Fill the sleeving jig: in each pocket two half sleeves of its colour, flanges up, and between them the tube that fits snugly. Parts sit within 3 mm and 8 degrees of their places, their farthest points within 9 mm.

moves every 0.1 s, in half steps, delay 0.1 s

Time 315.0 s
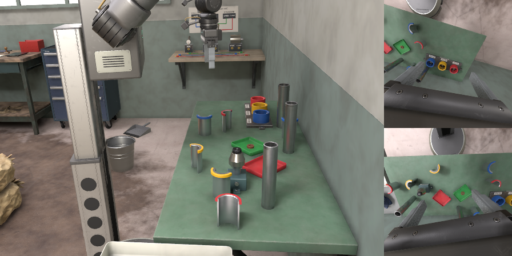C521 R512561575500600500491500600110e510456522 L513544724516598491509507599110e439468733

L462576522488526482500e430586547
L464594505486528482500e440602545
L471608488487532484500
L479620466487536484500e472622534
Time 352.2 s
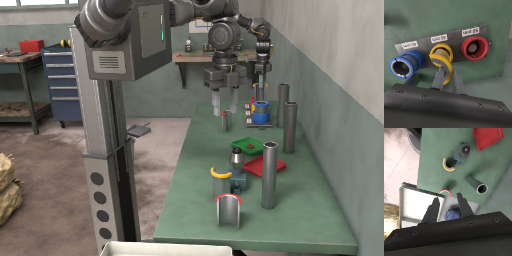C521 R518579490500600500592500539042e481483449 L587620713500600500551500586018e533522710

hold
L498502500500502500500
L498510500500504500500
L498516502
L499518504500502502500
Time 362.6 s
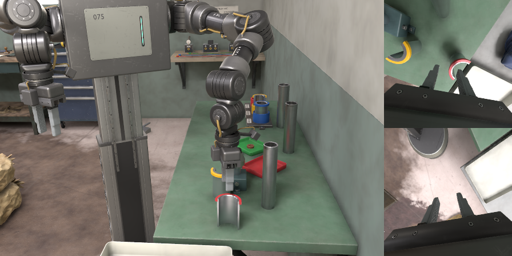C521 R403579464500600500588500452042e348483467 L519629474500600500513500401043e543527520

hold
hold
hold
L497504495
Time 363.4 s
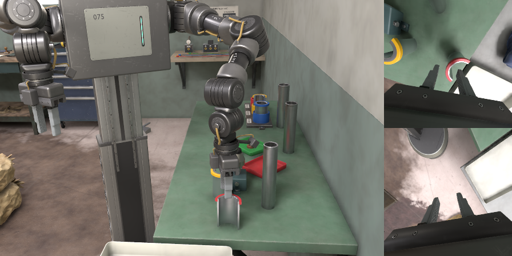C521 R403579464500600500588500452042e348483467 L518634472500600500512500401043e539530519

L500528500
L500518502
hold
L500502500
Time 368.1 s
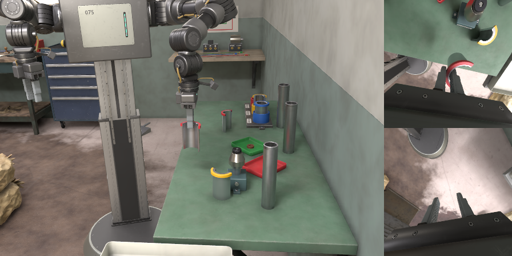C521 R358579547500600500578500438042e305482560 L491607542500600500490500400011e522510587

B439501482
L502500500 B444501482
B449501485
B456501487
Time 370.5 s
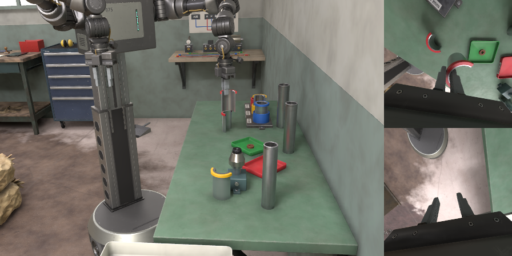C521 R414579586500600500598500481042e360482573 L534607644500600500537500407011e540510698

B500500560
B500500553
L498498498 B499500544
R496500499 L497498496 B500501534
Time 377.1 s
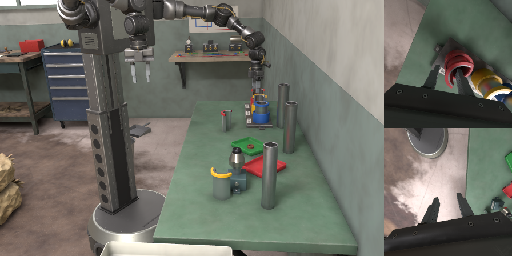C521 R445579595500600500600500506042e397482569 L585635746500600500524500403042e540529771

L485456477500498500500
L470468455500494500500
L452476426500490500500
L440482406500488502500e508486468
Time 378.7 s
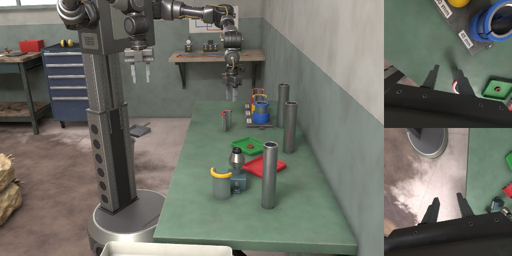C521 R445579595500600500600500506042e397482569 L542627677500600500552500415042e538529730

L464514442500492500500
L475512458500494500500
L485510477
L494506491
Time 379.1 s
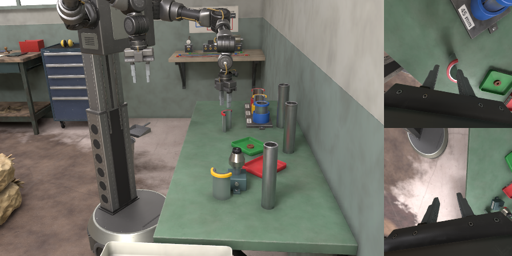C521 R445579595500600500600500506042e397482569 L534630664500600500558500418042e532533718

L500502498
hold
hold
hold
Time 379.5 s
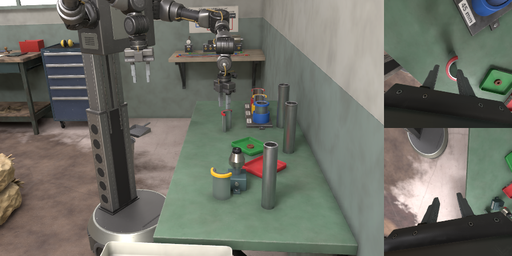C521 R445579595500600500600500506042e397482569 L533631663500600500558500419042e532534716

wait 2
L500500502
hold
L500500502
hold
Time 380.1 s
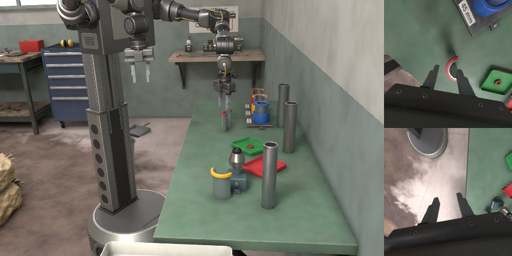C521 R445579595500600500600500506042e397482569 L533631663500600500558500418042e532534716

hold
L502508500
L502518502500502500500
L502528502
L500534500
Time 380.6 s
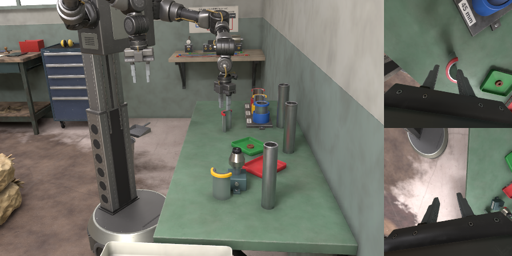C521 R445579595500600500600500506042e397482569 L533633663500600500557500418042e531535716

L500532500
L500526500
L500516500
hold
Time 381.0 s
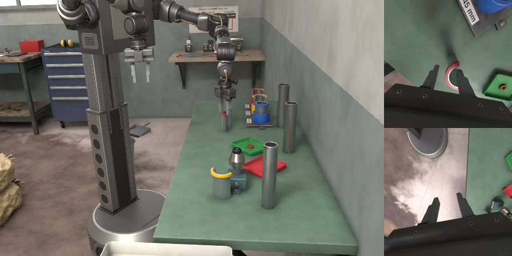C521 R445579595500600500600500506042e397482569 L534639663500600500557500418042e530539715

hold
hold
L500500500500502500465
hold
hold
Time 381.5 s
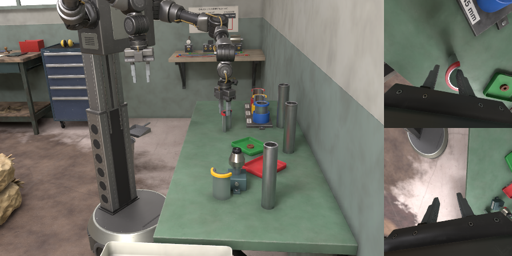C521 R445579595500600500600500506042e397482569 L533639663500600500557500418034e530539715

hold
hold
hold
L500498502
L500488502e504486501
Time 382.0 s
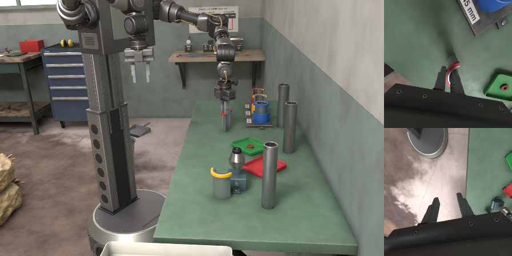C521 R445579595500600500600500506042e397482569 L533639663500600500556500417011e530539715

L500474502500498500500e507476507
L501458504498496500500
L505452513500490500500
L511456534500476500500
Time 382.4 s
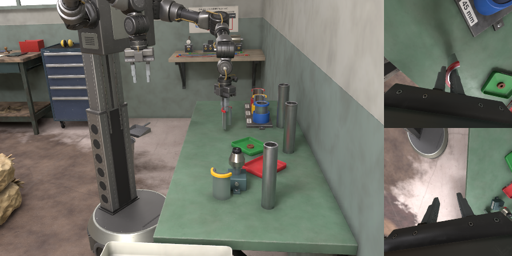C521 R445579595500600500600500506042e397482568 L534634663500600500558500418011e531536716

L520466559500462500500
L532474585500444500500
L538478605500432500500
L540480616500424500500e530490616
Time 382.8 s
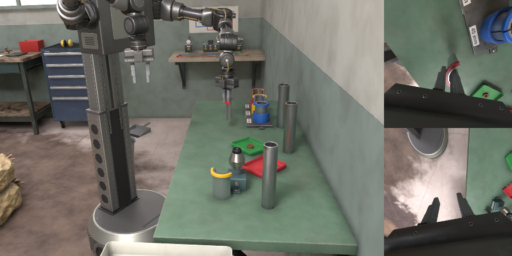C521 R445579595500600500600500506042e397482568 L538628676500600500579500439011e536533728

L541478620500420500500
L542474624500418500500
L540470625500420500500
L544468626500420500500
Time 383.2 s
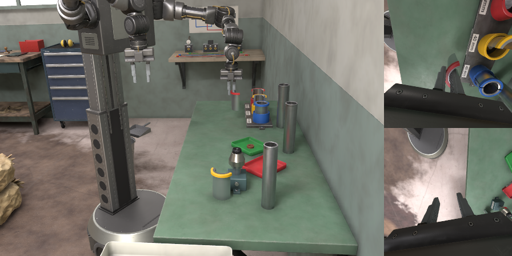C521 R445579595500600500600500506042e397482569 L546624699500600500599500488011e541531751

L549468619500420500500
L562472604500420500500
L577476586500420500500e492480561
L590480559500424500500e497482525
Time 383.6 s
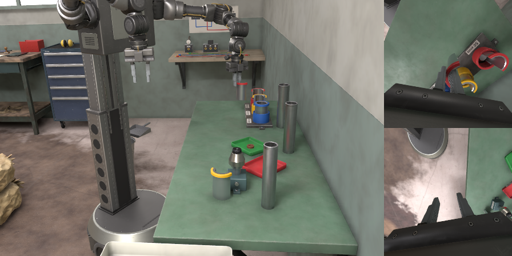C521 R445579595500600500600500506042e397482569 L557618722500600500591500541011e540528773

L598484539500428500500e503480495
L594490519500440500500e510484467
L583494507500452498500
L563500499500466498500
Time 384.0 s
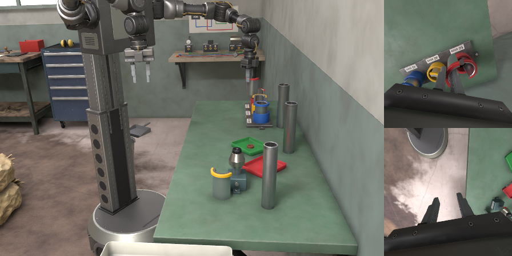C521 R445579595500600500600500506042e397482569 L575616729499600500564501577011e540525774

L545502499502474498500
L524502499
L510502498500494500500
hold
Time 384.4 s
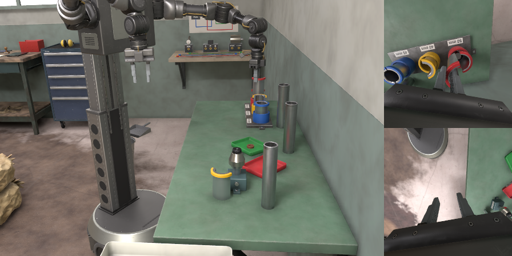C521 R445579595500600500600500506042e397482569 L583616729500600500551500586011e541525767

L500500500
hold
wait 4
L498496498
hold
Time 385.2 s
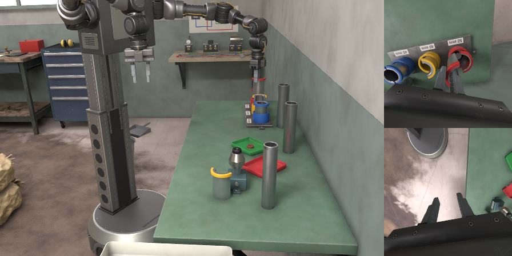C521 R445579595500600500600500506042e397482569 L583617729500600500551500586011e541526767

hold
hold
L500504508
L501512516502502498500
L500520520
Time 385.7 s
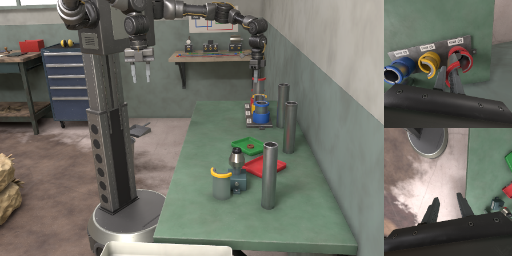C521 R445579595500600500600500506042e397482569 L583617729500600500551500586011e541526767

L501524516
L500524508
L500524500
L499522494
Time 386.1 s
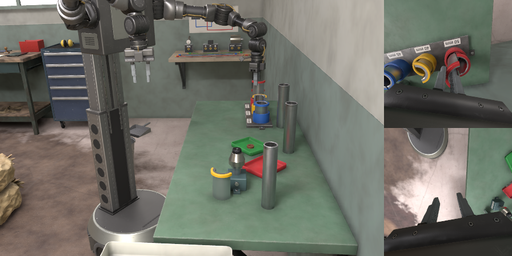C521 R445579595500600500600500506042e397482569 L583622732500600500551500586011e541528768

L498522492
L499524496
L497530496
L498536498
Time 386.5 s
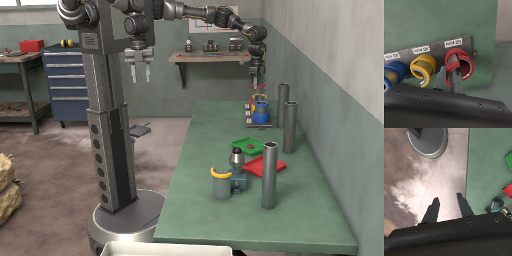C521 R445579595500600500600500506042e397482569 L583627732501600501551499586011e541531766

L500540500
L498538502
L498530502
L498516502
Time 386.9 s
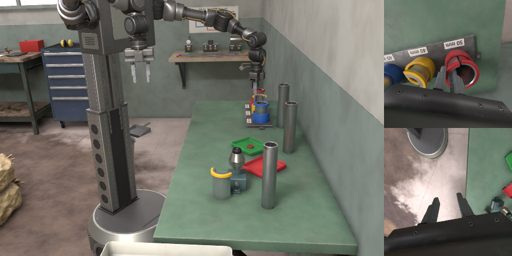C521 R445579595500600500600500506042e397482569 L583635732500600500551500586011e540536764

L500508500
hold
hold
hold
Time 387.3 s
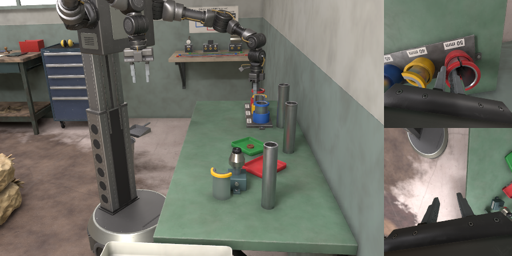C521 R445579595500600500600500506042e397482569 L583636732501600501551499586011e540537763

L500510500498500502512
hold
hold
hold
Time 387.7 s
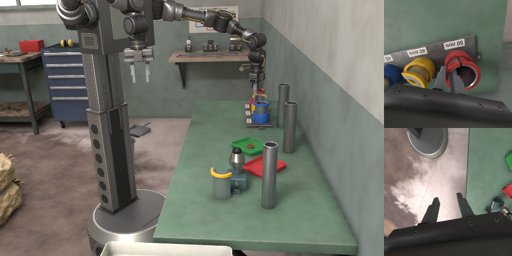C521 R445579595500600500600500506042e397482569 L583636732500600500551500586019e540537763

hold
hold
L498490502500500500510
L498482502
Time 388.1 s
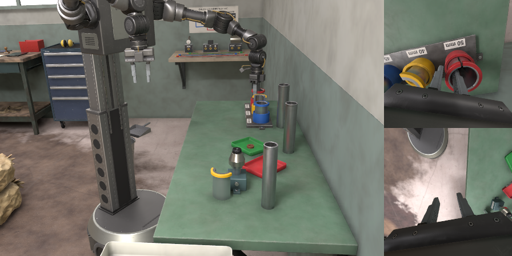C521 R445579595500600500600500506042e397482569 L583637732500600500551500586030e540538763

L500468500500500500540
L500452500500500500540
L487444495500504500535e504458528
L467446488500512500500
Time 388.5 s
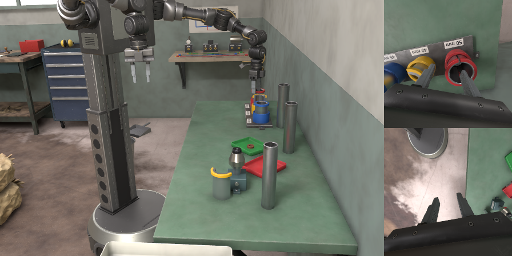C521 R445579595500600500600500506042e397482569 L583630732500600500552500586069e540535765

L439454480500520500500
L419462474500526500500
L412472471500526500500
L419480472500524500500
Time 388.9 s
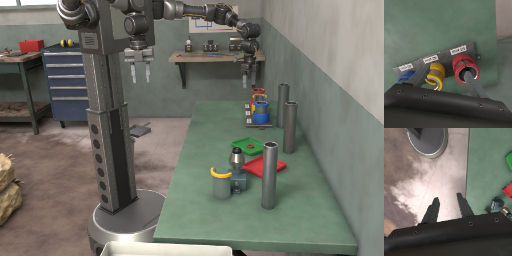C521 R445579595500600500600500506042e397482569 L571621728501600500563500578082e540528773

L430488478500518502500
L445492481500514502500
L465496489500508502500
L480500494
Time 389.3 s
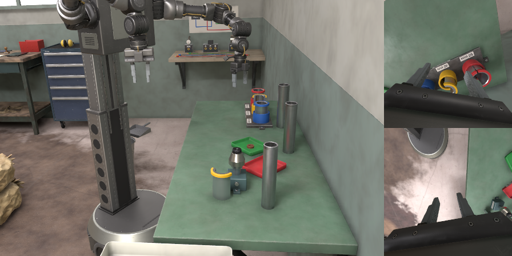C521 R445579595500600500600500506042e397482569 L558619723501600500572499570082e540527776

L493500497500502500500
L498500498
hold
L500500500
hold
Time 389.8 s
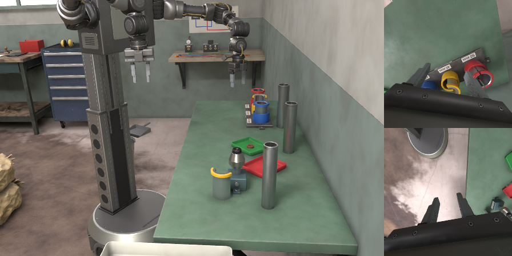C521 R445579595500600500600500506042e397482569 L557619723500600500573499569082e540527776

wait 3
L500500502
hold
hold
L500500500
hold
hold
B507500506
B519500516
B533501528
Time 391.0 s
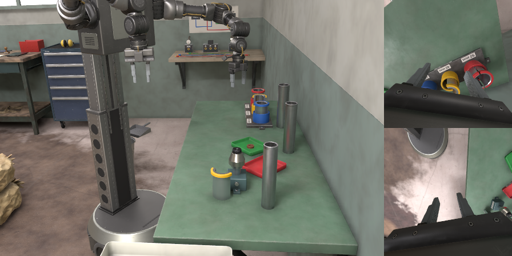C521 R446579595500600500600500506042e398482568 L557619723501600500572499569082e540527776

R513504495 B545502538
L514508497 B553502545
L508506500 B560503549
B561503550
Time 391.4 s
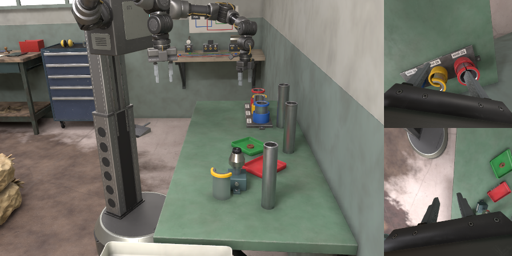C521 R473579591500600500599500517042e428482559 L570619730501600500565499576082e547527781

B560503549
B555502545
B546502539
B536501531
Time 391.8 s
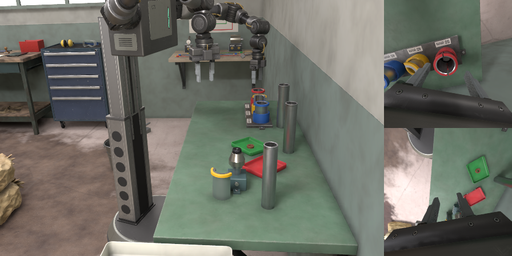C521 R512579590500600500595500531042e472482553 L588619742500600500553500585082e557527789

B523501519
hold
R486496501 L489492498
hold
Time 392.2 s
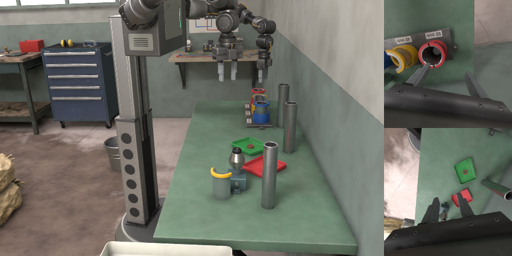C521 R530579592499600500593501537042e491482552 L595620748500600500547500588082e561527793

L496496499
hold
hold
hold
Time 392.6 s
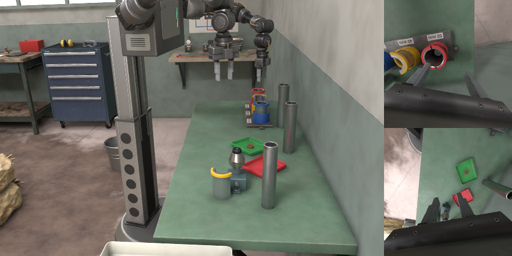C521 R527579591500600500593500537042e490482551 L593619748501600500548499588082e561527793

hold
hold
hold
hold
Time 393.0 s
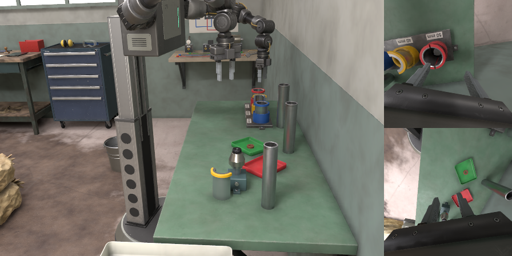C521 R527579592500600500593500537042e491482551 L594619748500600500547500588082e561527793

L504498491
L506492478500504500500
L509480455500506500500e523480463
L511468434500510500500e530466447
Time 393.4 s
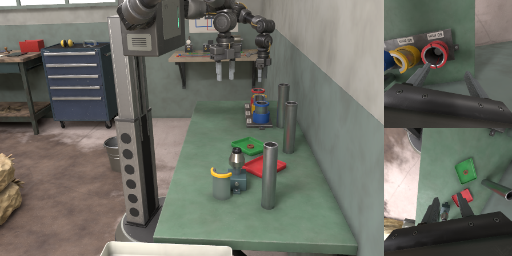C521 R528579592500600500593500537042e490482551 L595619746500600500548500588082e562527792

L516458409500512500500e539456423
L520452390500514500500e543448403
L522452377500516500500e539446390
L521450373500516500500e533438381
